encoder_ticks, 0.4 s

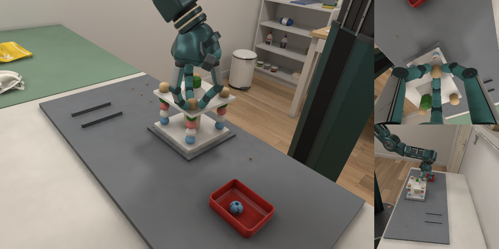R joints -38 39 50 34 -111 61, 409 330 155, 0 1 -100, 96 -29 0, 24, tips 0 -21 152, 17 10 153, -17 10 153. Torso joints 836. Base. Camera 425 835 429, -1 -83 -56, -100 -2 5
1618,2486,2621,2439,790,2739,24,0,-21,152,17,10,153,-17,10,153,836,0,0,2048

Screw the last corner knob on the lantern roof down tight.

1631,2342,2878,2489,1033,3231,5,0,-7,146,1,0,143,-1,1,143,836,0,0,2048
